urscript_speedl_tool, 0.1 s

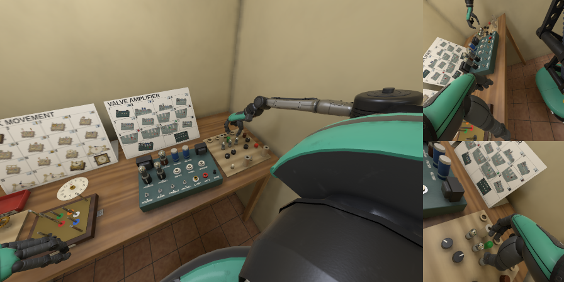R 118 472 576, -1 100 -1, -84 -1 54, 34, tips 15 22 124, 24 71 125, 6 71 125, -10 40 66, -21 39 59. L -379 425 17, 0 100 0, -62 0 -79, 96, tips 15 12 123, 21 -106 124, 4 -106 125, -13 -107 122, -28 -104 102. Base. Head -37 42. Camera 587, 1 68 73, 100 -1 0

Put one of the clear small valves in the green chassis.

speedl(in_tool([-0.092, -0.032, 0.084, 0.03, 0.02, 0.23]), a=5) # right
rq_move(166) # right
set_thumb([0.000, 0.000, 0.000]) # right
set_index([0.000, 0.000, 0.000]) # right
set_middle([0.000, 0.000, 0.000]) # right
set_ring([0.000, 0.000, 0.000]) # right
set_little([0.000, 0.000, 0.000]) # right
speedl(in_tool([0.000, 0.000, 0.000, 0.00, 0.00, 0.00]), a=5) # left
rq_move(0) # left
set_thumb([0.000, 0.000, 0.000]) # left
set_index([0.000, 0.000, 0.000]) # left
set_middle([0.000, 0.000, 0.000]) # left
set_ring([0.000, 0.000, 0.000]) # left
set_little([0.000, 0.000, 0.000]) # left
set_base([0.000, 0.000, 0.00])
set_head([0.00, 0.00])
